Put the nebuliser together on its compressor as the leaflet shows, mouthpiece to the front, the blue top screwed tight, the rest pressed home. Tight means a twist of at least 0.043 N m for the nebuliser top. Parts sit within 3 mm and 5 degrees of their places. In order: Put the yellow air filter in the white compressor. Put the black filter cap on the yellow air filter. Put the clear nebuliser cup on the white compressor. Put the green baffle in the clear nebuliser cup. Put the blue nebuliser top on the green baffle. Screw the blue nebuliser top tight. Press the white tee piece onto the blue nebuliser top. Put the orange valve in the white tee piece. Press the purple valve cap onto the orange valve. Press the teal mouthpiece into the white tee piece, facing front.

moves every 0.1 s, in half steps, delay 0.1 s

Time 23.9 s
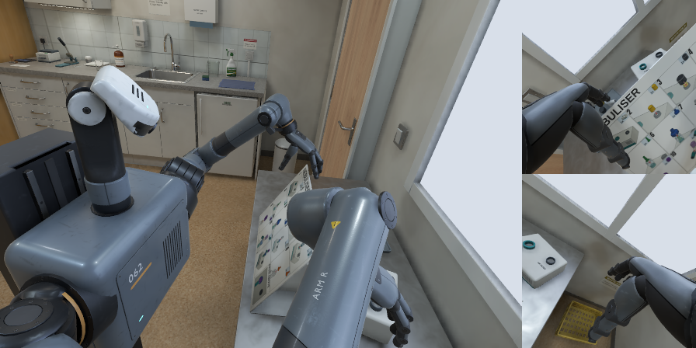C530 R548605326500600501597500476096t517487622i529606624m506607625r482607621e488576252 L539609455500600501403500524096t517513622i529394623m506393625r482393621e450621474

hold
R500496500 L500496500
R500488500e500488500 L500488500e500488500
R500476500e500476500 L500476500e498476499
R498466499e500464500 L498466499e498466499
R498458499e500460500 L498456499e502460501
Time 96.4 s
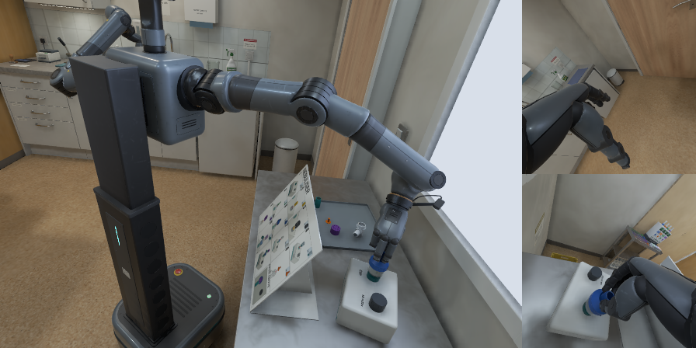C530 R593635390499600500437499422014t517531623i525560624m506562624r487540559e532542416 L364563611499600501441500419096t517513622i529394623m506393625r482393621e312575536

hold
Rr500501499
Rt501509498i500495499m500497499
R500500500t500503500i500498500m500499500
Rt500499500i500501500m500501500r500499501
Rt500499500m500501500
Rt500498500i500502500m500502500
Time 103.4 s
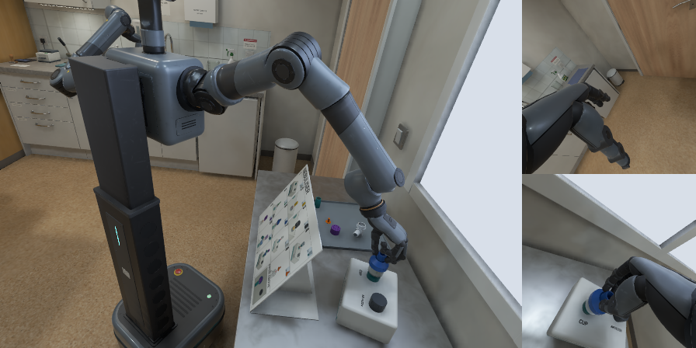C530 R593635391500600499585500448016t517530625i525561625m506563625r487540567e516519406 L363563611499600501441500419096t517513622i529394623m506393625r482393621e312575536

R501502497502526499500t500508498i500497499m500498499
R501502497500554500500t501515496i500497498m500496498r500500497
R501502497498580501500t501515497
R502502495497596499500i500496498m500495498r500500497
R502500495499602498500t501514496i500494498r500500497
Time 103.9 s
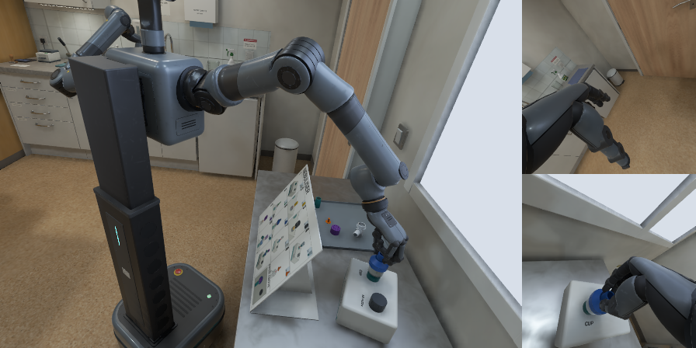C530 R593635391499600500552500415014t517531624i525560624m506563625r487540564e519522408 L363563611500600501441500419096t517513622i529394623m506393625r482393621e312575536

R500500494499606498500t502515495i499493498m500493497r500500497
R498500494497606499500r500500497
R499500496498602501500r500500497
R497500497500590500500t502515496
R496500499499572498500r500501498e529552528
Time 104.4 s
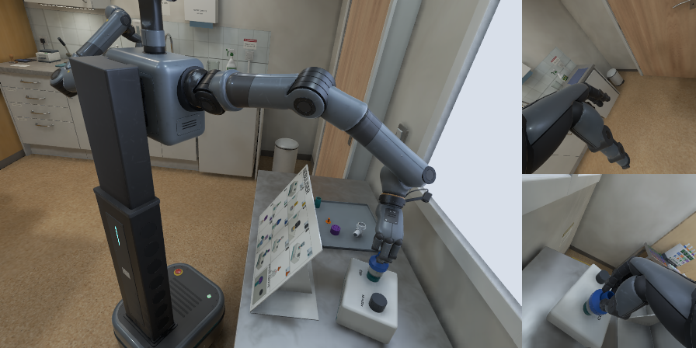C530 R594635390500600500458500409013t517532624i525560624m506563624r487540559e529537414 L364563611499600501441500419096t517513622i529394623m506393625r482393621e312575536

R496500499500540500500
R498498501500512500500
Rm500494498r500501499
hold
Rt501512497i500495499m500496499
Rt500504499i500498499m500498499
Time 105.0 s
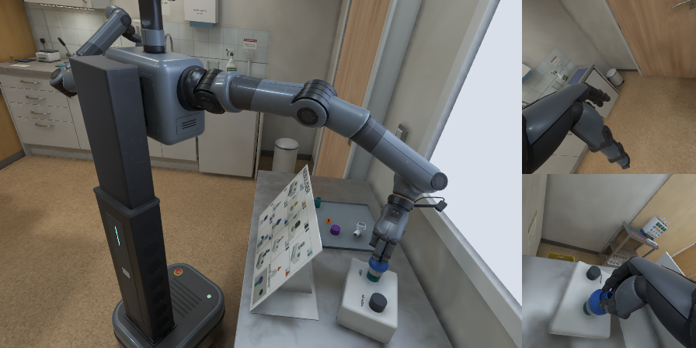C530 R593635390500600500435500424013t517531624i525560625m506563625r487542557e533544417 L364563611499600501441500419096t517513622i529394623m506393625r482393621e312575536

R500500500t500499500i500501500m500500499r500499501
R499498498t500499500m500501500
R497498499500494500500t500498500i500502500m500502500
R498498501500474500500t500498500i500502500m500503500
R500500500501448502500t500495500i501507500m500506500r500500501
R500500500501422502500t500493499i501508500r500499504
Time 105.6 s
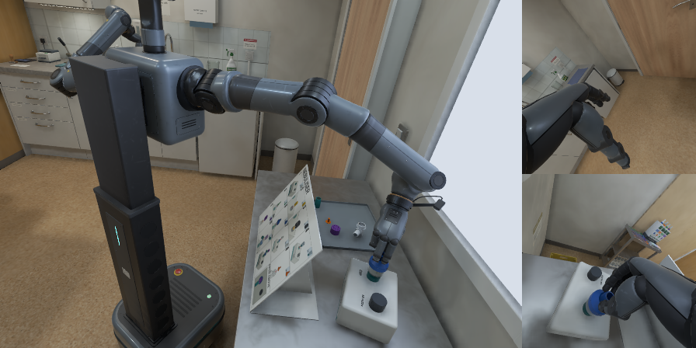C530 R593635390500600500442500418019t517528624i525562625m506565624r487541558e532541416 L364563611499600501441500419096t517513622i529394623m506393625r482393621e312575536

R501498502501402502500t500496499r500499506
R501498504500398500500r500499506
R501500504502398499500r500500504
R499500504503396501500t500501500
R499500503501398502500t500503500i500497500m500497500r500501502
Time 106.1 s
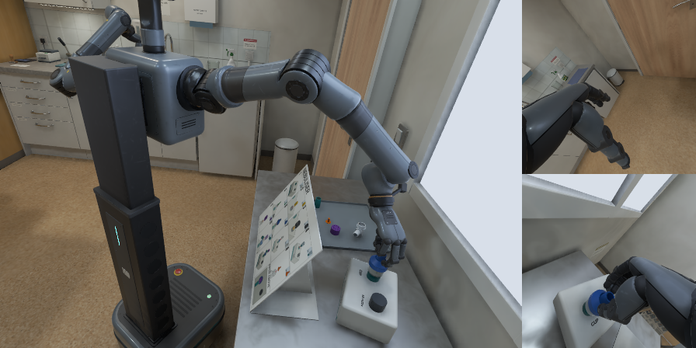C530 R594635391500600500527500404030t517523623i526570625m506570624r487540565e523526409 L363563611499600501441500419096t517513622i529394623m506393625r482393621e312575536

R498500501501410502500t500504500i500495500m500495500e471474485
R498500501503428501500t500504500r500500501
R500500500502458499500t499504500i500495500m500495500
Ri500495500m500495500
Rt500503500i500495500m500495500
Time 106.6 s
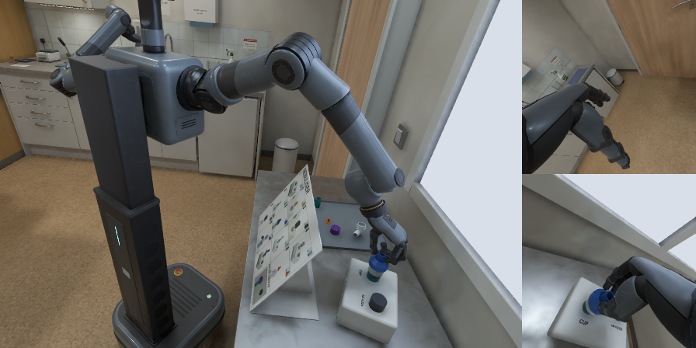C530 R593635391499600500585500448021t517528623i525565625m506565625r487540567e516520406 L363563611499600501441500419096t517513622i529394623m506393625r482393621e312575536

R502500499500506500500t500501500i500495500m500499500
R502502499500528500500t500499500i499495500m500501500
R502502499500554500500t500503499i500499499m500498499
R501502497499578498500t501509498i500498498m500494498r500500498
R501502496499596498500t501513497i500495498m500492497r500500497
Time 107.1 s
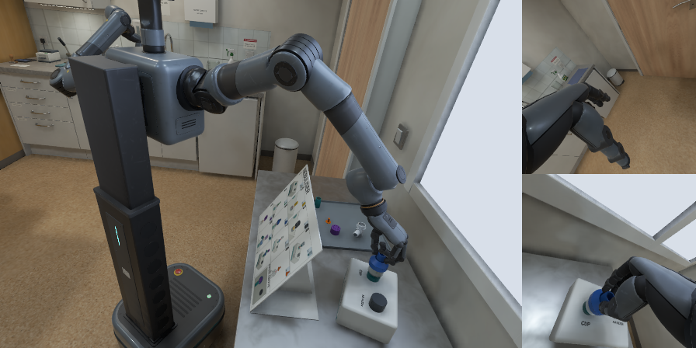C530 R594635391499600500573501431017t516528623i525559625m506563625r487540567e518521407 L363563611500600501441500419096t517513622i529394623m506393625r482393621e312575536

R501500496497604499500i500494498r500500497
R501500497498606501500t501512497r500500497
R499500496500604500500r500500497
R497500497499600498500r500500497
R497500499497590499500r500500497
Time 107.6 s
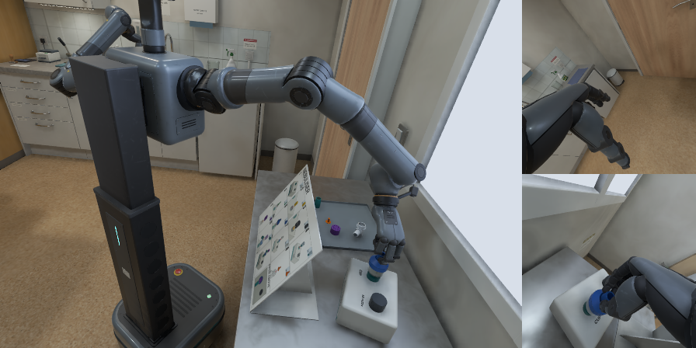C530 R594636390500600500485500401013t516530623i525559624m506561625r487540563e527533412 L363563611499600501441500419096t517513622i529394623m506393625r482393621e312575536

R498498501498574501500
R498498501500542500500r500501497
hold
hold
Rr500501499
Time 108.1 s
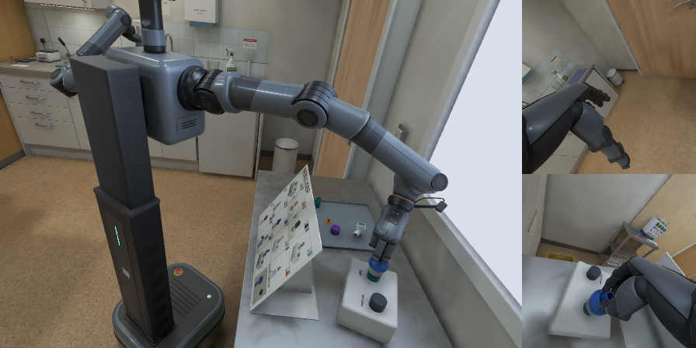C530 R593636390500600500435500424013t516530623i525559624m506561625r487541558e533544417 L364563611499600501441500419096t517513622i529394623m506393625r482393621e312575536

hold
Rt501506499i500498500m500497499
Rt499500500i500500501m500499500r500499500
Rt500499500i500501500m500501500
R500500500t500498500i500501500m500502500
Ri500502499m500502499
Rt500497500i500503500m500503500
Rt500495500i501509500m500507500r500500504
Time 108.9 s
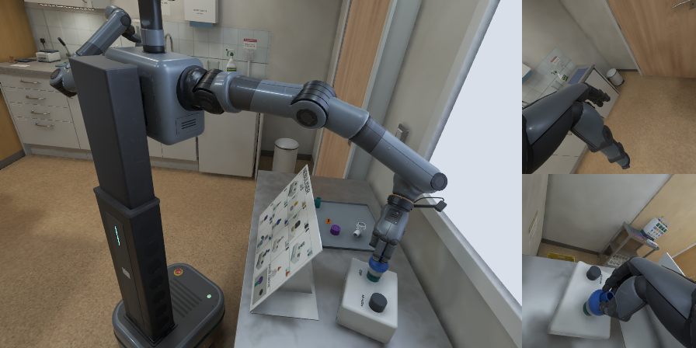C530 R593636390500600500436500423018t516528624i525561625m506564625r487541557e533544417 L363563611499600501441500419096t517513622i529394623m506393625r482393621e312575536

Rt500496500m500506500r500499505
Rr500499506
Rm500501500r500500505
Rr500500504
R498498501
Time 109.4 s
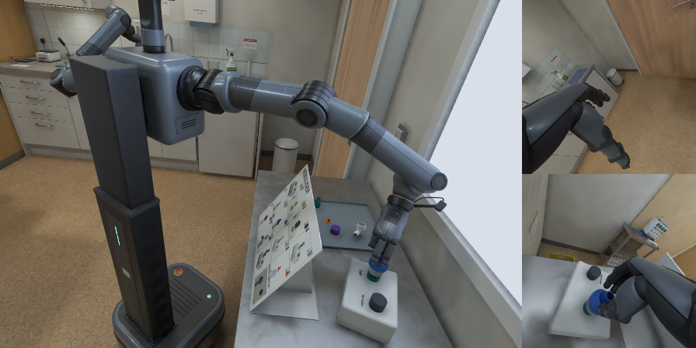C530 R593636390500600500436500423030t516523623i526570625m506570625r487540564e533544417 L363563611499600501441500419096t517513622i529394623m506393625r482393621e312575536

R498498501500486500500
R500498500500460500500r500500501
R502498499501434502500
R503500501501412502500
R501500502501400502500
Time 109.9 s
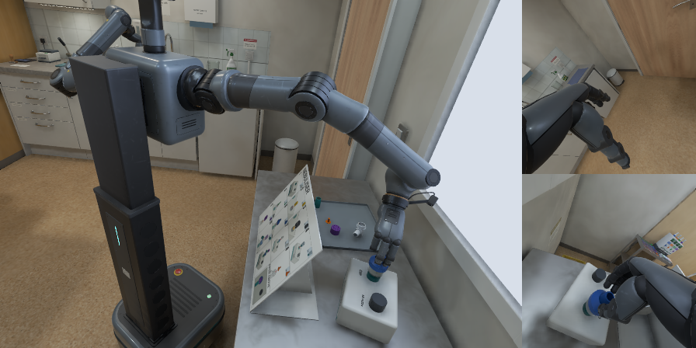C530 R593635390499600500460500408030t516523623i526570625m506570625r487540567e530538414 L364563611499600501441500419096t517513622i529394623m506393625r482393621e312575536

R499498503501398502500
R499500504502396499500e457448475
R499500504502396499500
R499500503503404501500t500505500i500495500m500495500
R497500499501418502500
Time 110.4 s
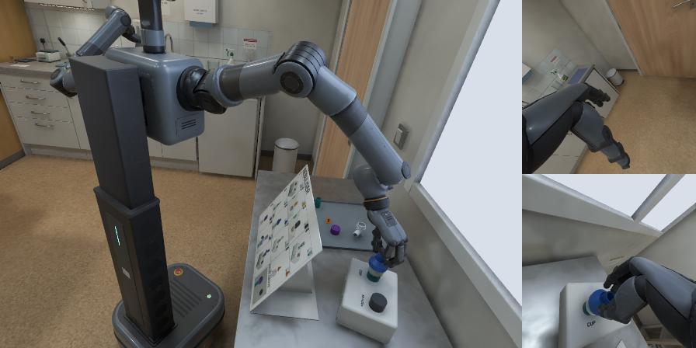C530 R594635391500600500555500416030t516523623i526570625m506570625r487540567e520523408 L363563611499600501441500419096t517513622i529394623m506393625r482393621e312575536

R500500500500442500500t500505500i500495500m500495500
R502500499500474500500t500504500i500495500m500495500
Rt500504500i500495500m500495500
Rt500499500i500495500m500495500
R500502500502516499500i500495500m500499500
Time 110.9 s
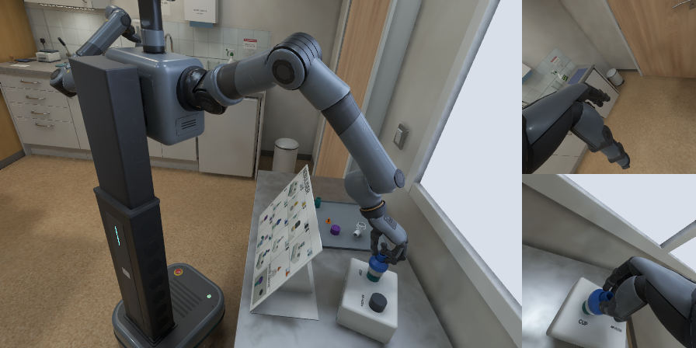C530 R593635391499600499585500448017t516529624i525562625m506563625r487540567e516520406 L363563611499600501441500419096t517513622i529394623m506393625r482393621e312575536

R500502500501540497500i500497500
R501502497499566498500t501507499i500498499m500497498r500500499
R501502497498590501500t501512497i500496498m500494497r500500497
R501502497498602501500t502515496i500495498m500492497
R501500496499604498500r500500497
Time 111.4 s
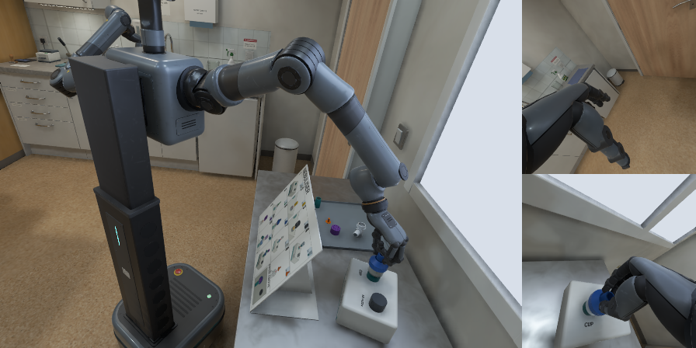C530 R594636391500600500552500415014t517529624i525559624m506561624r487540566e520523408 L363563611499600501441500419096t517513622i529394623m506393625r482393621e312575536

R499500496499604498500t501513497i500494498r500500497
R499500498499604498500r500500497
R497498499498598501500r500500497
R497498499498584501500
R498500501500558500500i500495498r500501497e522544526
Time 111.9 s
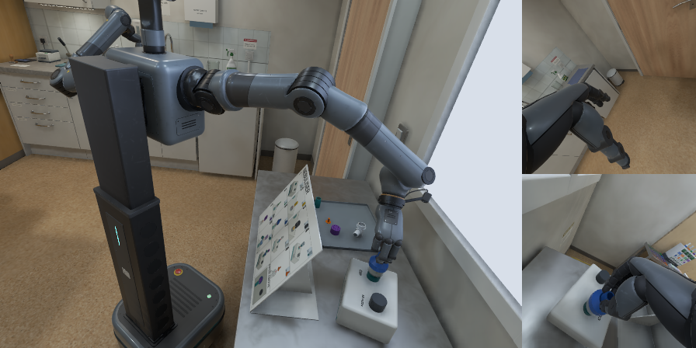C530 R593636390500600500458500409013t516530624i525559624m506561625r487540561e530538414 L363563611499600501441500419096t517513622i529394623m506393625r482393621e312575536

R496498501500526500500t502509498i500497499m500494498
Rt503510497r500501498
Rt503512497i500496499m500492497r500501498
Rt503513496i500495498
Rr500501499
hold
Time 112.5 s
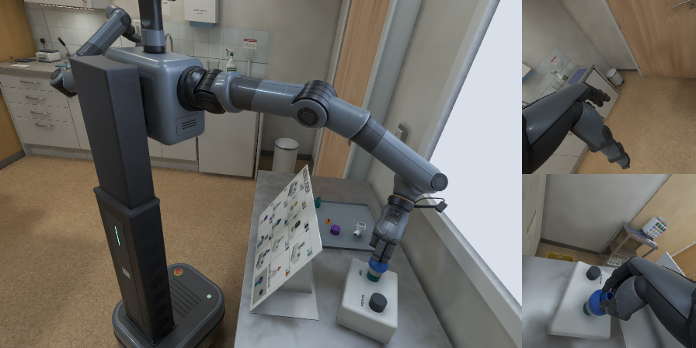C530 R593636390500600500435500424013t516530623i525559624m506562625r487542557e533544418 L364563611499600501441500419096t517513622i529394623m506393625r482393621e312575536

Rr500501500
hold
R498498501500506500500t503517495i499494498m500490495
R498498501500520500500t503518495i499493498
R496498501500522500500m500489495
hold
R497498503500502500500
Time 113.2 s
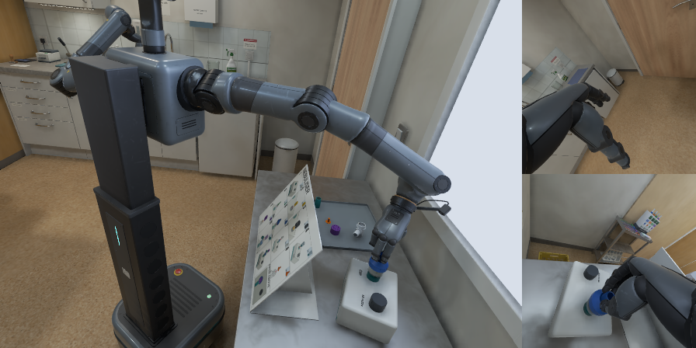C530 R593636390500600500427499432013t516531623i524558624m506562625r486543556e534547419 L364563611499600501441500419096t517513622i529394623m506393625r482393621e312575536

hold
hold
hold
R498498501t503513496i500496498m500491496
R500498500t501504499i500499500m500497499
Rt500499500i500501500m500501500
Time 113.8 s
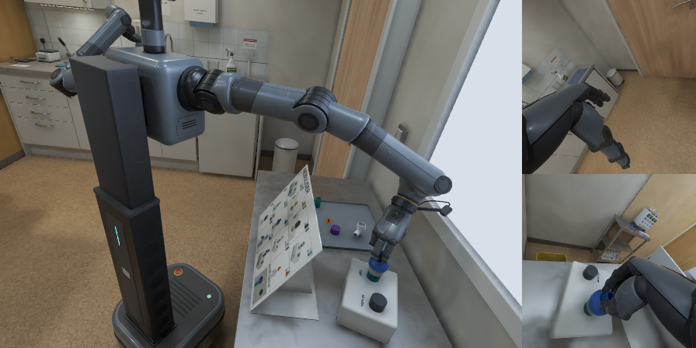C530 R593636390500600500426500433013t515531623i524558624m506562625r486543556e534548419 L364563611499600501441500419096t517513622i529394623m506393625r482393621e312575536

Rt500499500i500501500m500501500
Rt500498500i500502500m500501500
R500496500t500498500i500502500m500502500
R500478500t501495500i501508500m500505499r500499502
R499458503500498500500t501498500i501506500m500502499r500499504
R502452512500486500500t501494500i501509500m500506500r500498506
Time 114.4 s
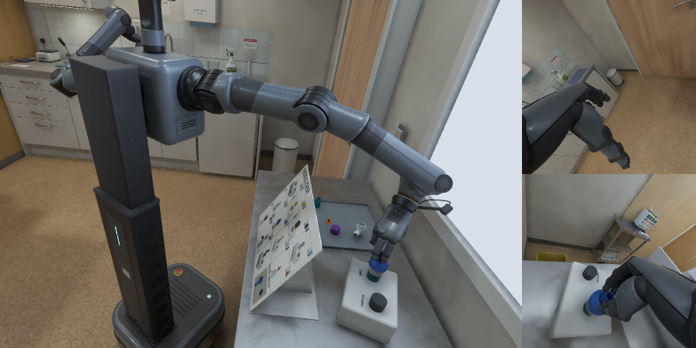C530 R594634390499600500426499432021t515527623i525563624m506566625r486543557e534547419 L364563611499600501441500419096t517513622i529394623m506393625r482393621e312575536

R505460526500472500500t501492500i501510500m500508500r500498506
R508470542500464500500r500499505
R511478556500464500500r500500504
R513486563501464502500
R514492565501464502500
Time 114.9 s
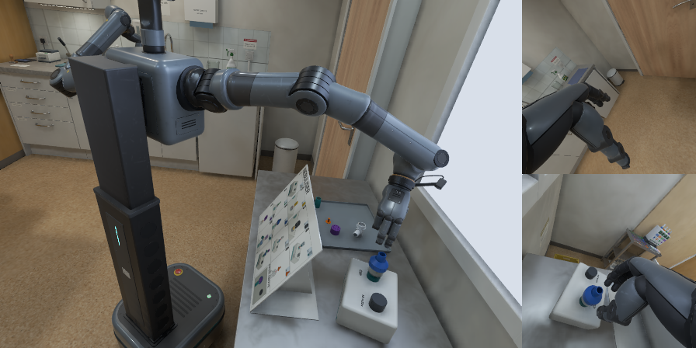C530 R595624399500600500445500416041t517518623i526575624m506575625r487540565e531536416 L363563611499600501441500419096t517513622i529394623m506393625r482393621e312575536

R513500568500464500500
R513504568500464500500
R513508568500464500500
R513512569500464500500
R513518569500462500500
